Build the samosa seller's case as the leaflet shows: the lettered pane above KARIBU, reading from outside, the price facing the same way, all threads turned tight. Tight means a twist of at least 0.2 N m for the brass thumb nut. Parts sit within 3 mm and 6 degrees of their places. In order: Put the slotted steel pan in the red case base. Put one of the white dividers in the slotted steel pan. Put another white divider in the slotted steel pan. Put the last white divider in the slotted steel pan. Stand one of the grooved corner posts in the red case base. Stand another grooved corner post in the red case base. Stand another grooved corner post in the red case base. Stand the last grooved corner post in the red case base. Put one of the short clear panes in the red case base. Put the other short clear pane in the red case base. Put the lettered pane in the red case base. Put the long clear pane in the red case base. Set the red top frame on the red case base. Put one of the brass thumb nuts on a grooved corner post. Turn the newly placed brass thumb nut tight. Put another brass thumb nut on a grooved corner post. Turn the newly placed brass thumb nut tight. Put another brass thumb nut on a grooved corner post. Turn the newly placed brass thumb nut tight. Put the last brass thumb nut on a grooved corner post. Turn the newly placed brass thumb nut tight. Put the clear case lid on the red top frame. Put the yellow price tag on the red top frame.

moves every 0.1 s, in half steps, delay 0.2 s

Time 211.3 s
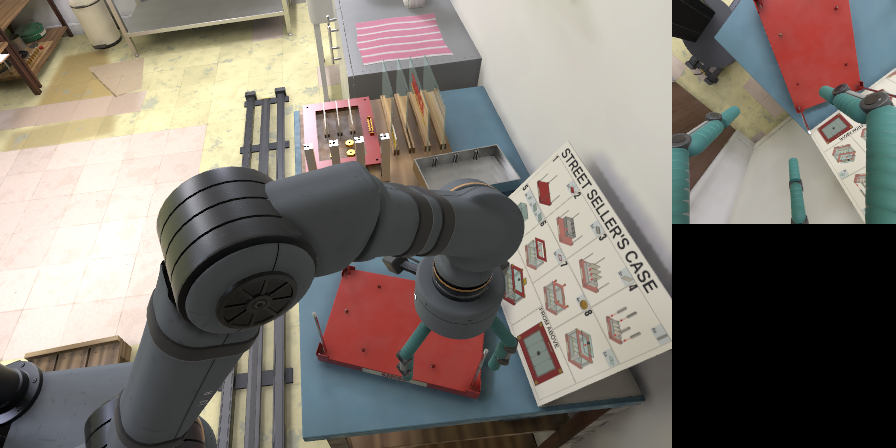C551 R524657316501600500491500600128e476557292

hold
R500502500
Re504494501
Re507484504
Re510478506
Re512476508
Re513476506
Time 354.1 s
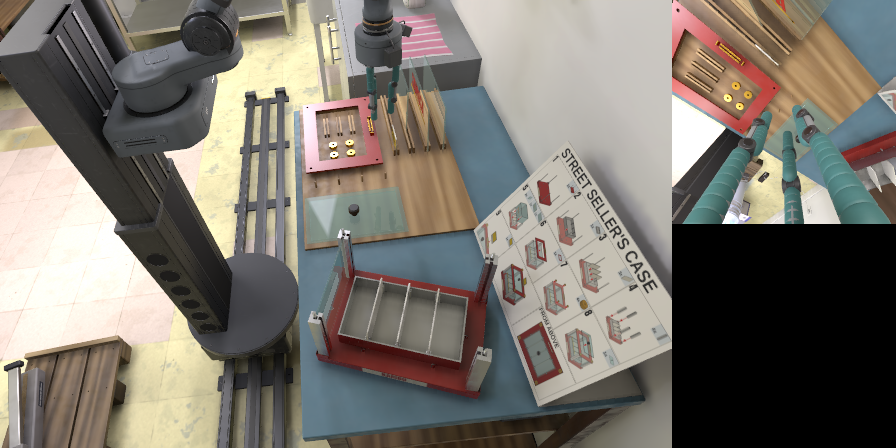C551 R510662474500600498600500496038e467547471

R534508615501492498500
R533508614501492498500
R533508616501492498500
R533508616501492498500
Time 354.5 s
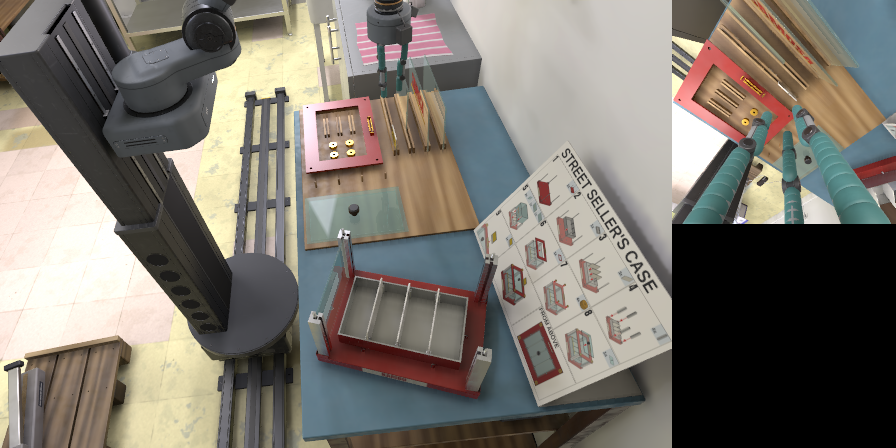C551 R518664502500600499600500502038e472556490

R533508614501494498500
R528508597501494498500
R522508576
R517518548503496500500
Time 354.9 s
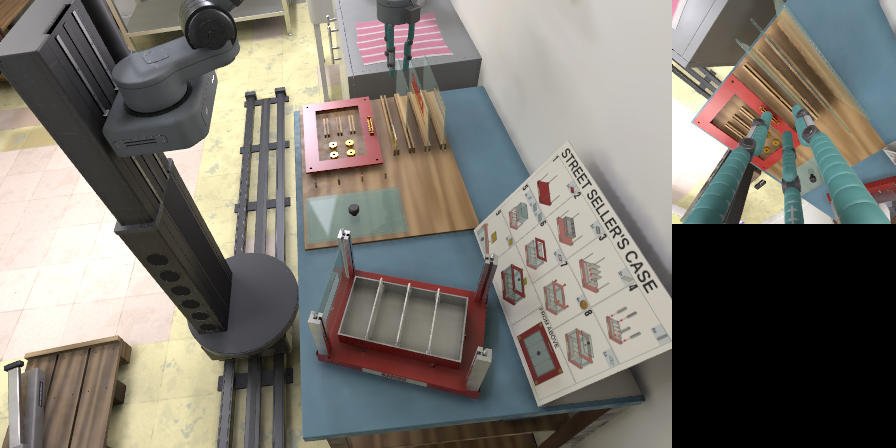C551 R524665523499600499600501506038e475565500

R511526527
R508520509
hold
hold
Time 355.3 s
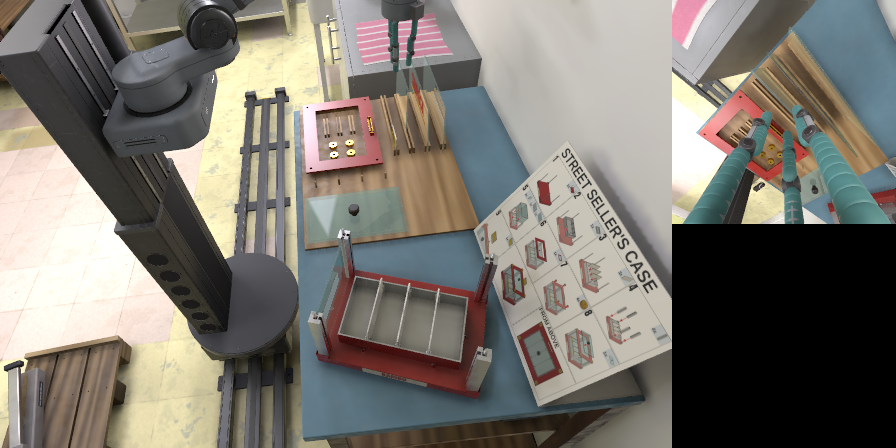C551 R527670533499600499600501508038e478576507

R500498500501500498500
R500500500
hold
hold
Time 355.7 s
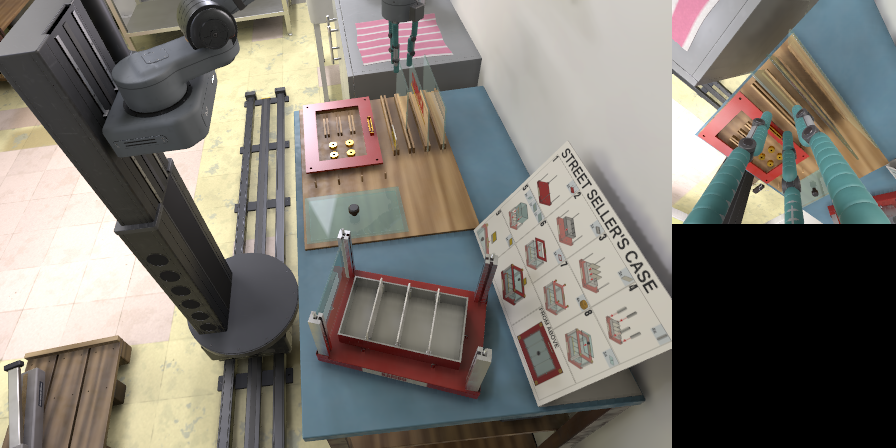C551 R527670533500600500600500508038e478576507

hold
R498518499
R498538499
R498544499
R501540498
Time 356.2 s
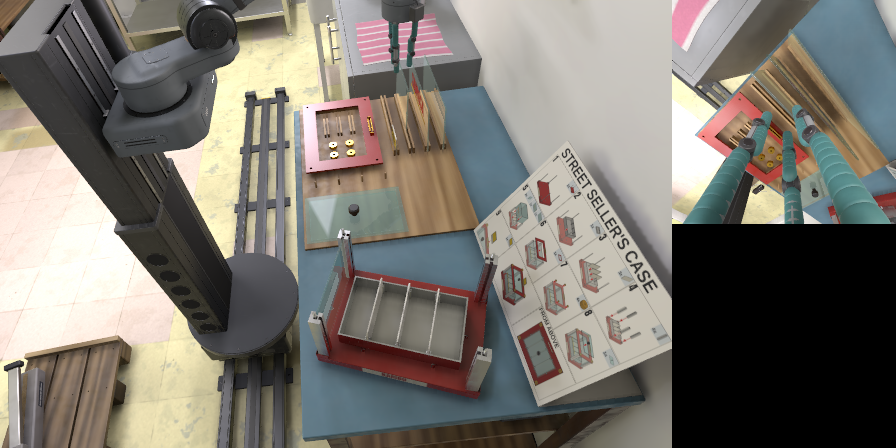C551 R527671533500600500600500509038e478576507

R504534498
R506530500
R504518501
hold
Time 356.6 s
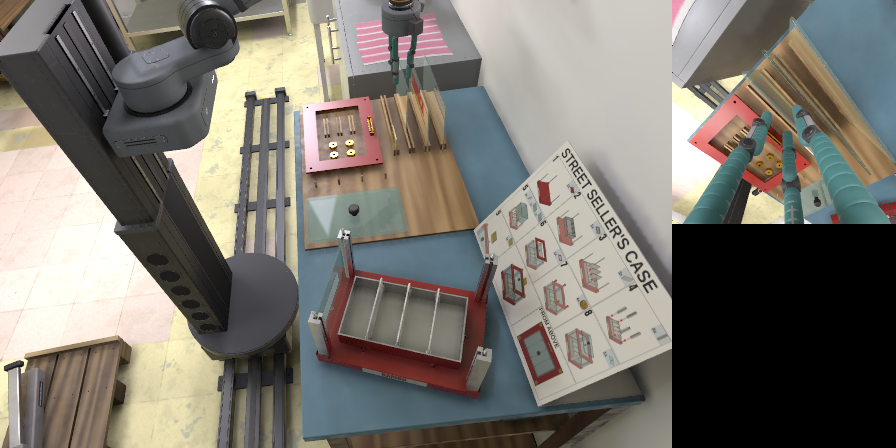C551 R527680533500600500600500509038e480581508

hold
R498498499500502500462
hold
hold
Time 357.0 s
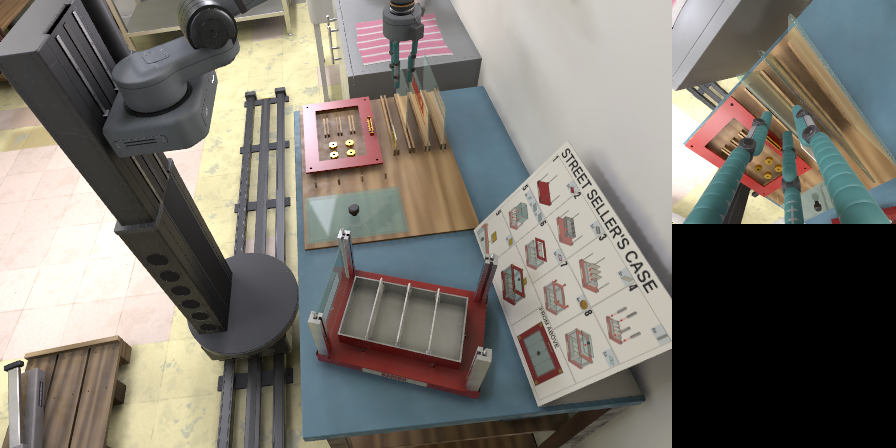C551 R527682533500600500600500508038e480583508

hold
hold
hold
hold
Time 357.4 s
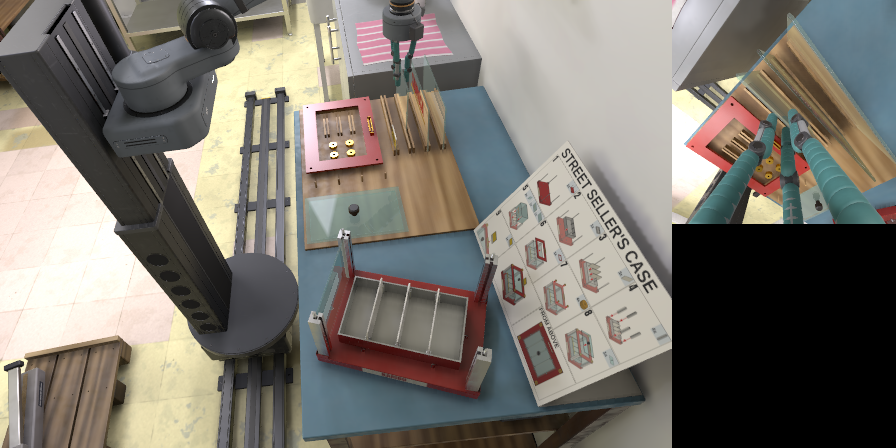C551 R527682533500600500600500508016e480583508

hold
R500500500500500500500
hold
R502500501
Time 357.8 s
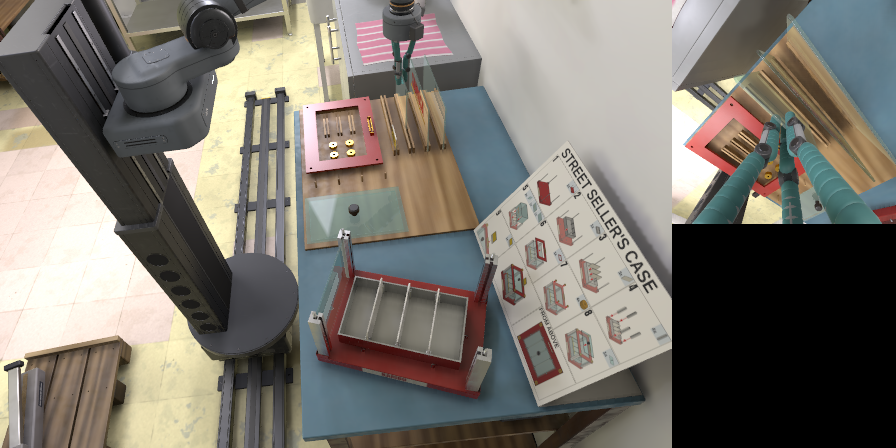C551 R527682533500600500600500508009e480583508

hold
hold
hold
R500476500
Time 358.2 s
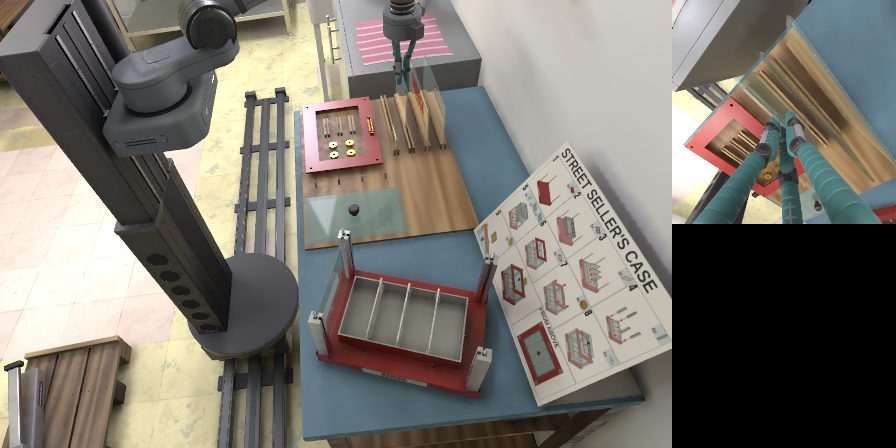C551 R528682533500600500600500508009e480583508

R500450500
R500428500
R500416494
R502404478500502500500
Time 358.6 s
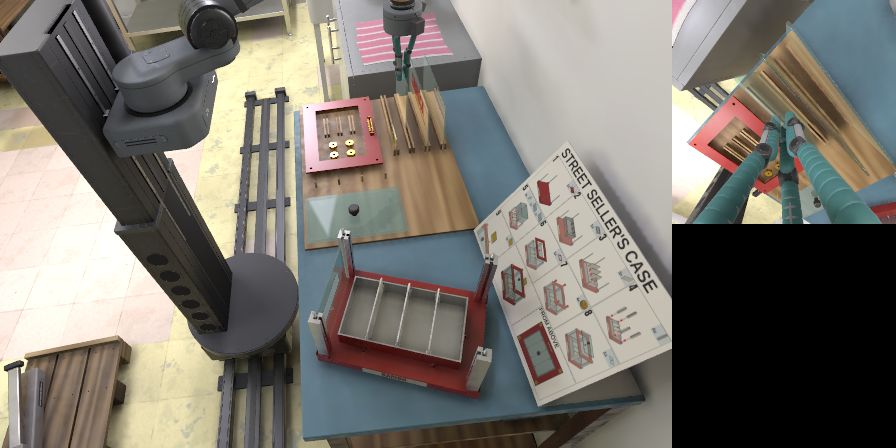C551 R528677533500600500600500508009e480580508

R506402458500504500500
R509418427499508502500
R511440402499510502500
R513458388500512500500
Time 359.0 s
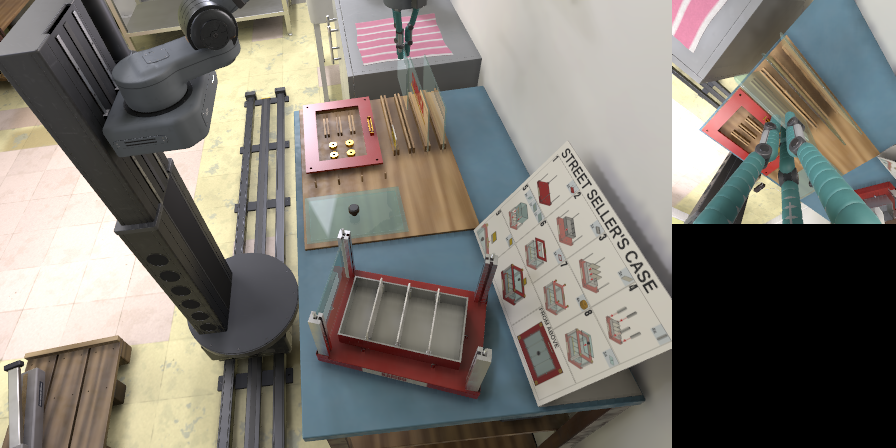C551 R528658529501600500600499506009e477569503

R514466384500512500500
R514468381499512502500
R514468381499512502500
R515470382499512502500
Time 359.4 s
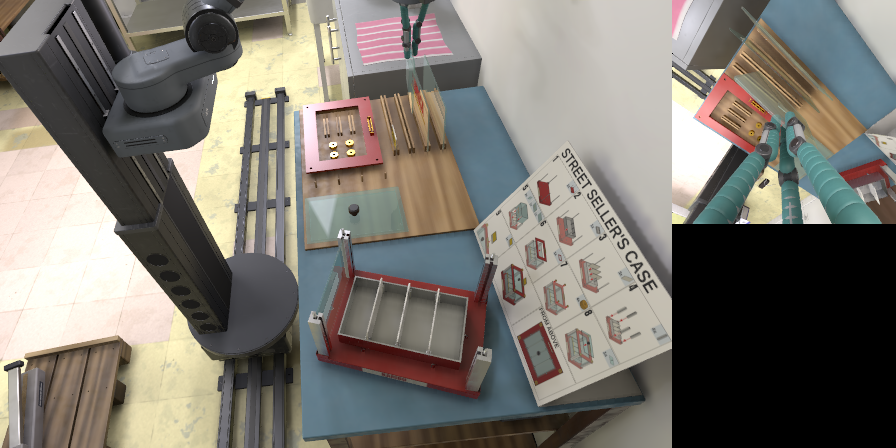C551 R531647506501600500600499498009e476559489

R514470384500512500500
R515468382500512500500
R515468382500514500500
R515468382499514502500
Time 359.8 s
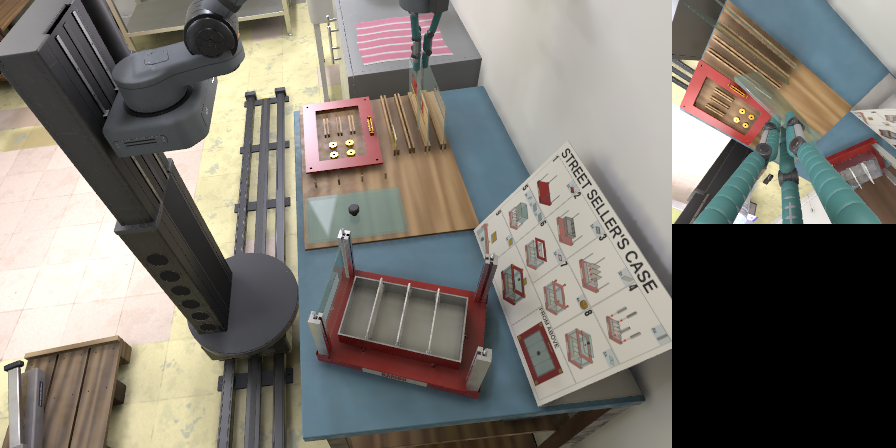C551 R534640477500600500599500488009e477555470

R514470384499512502500
R516470385498512499500
R513472391498512499500
R511476412498508499500
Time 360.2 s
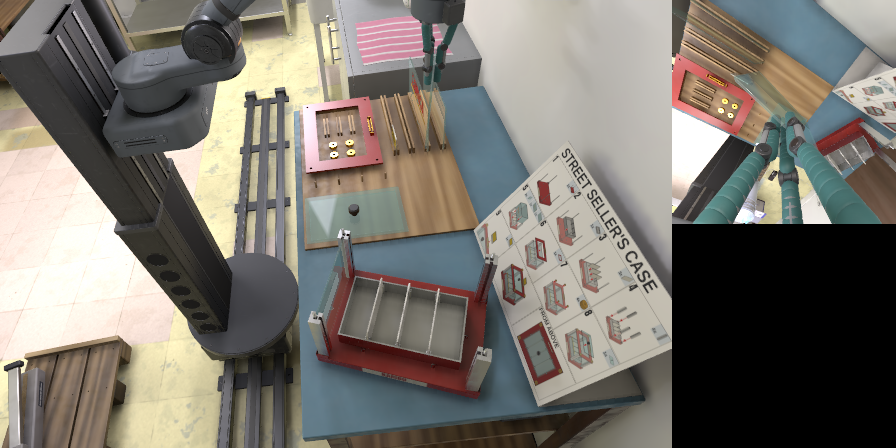C551 R537633452500600500598500478009e479556455

R508484441500506500500
R505492473
R501498493
hold
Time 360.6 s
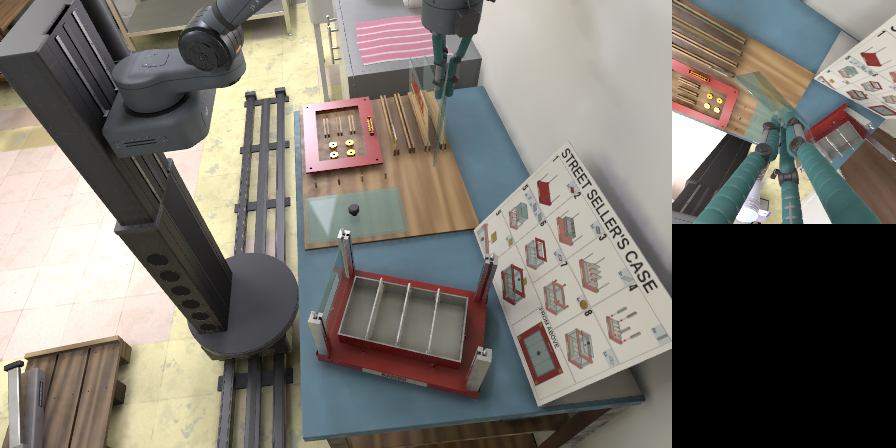C551 R539629435500600500596500472009e482559445

hold
B500499500
B501494500
B501486500
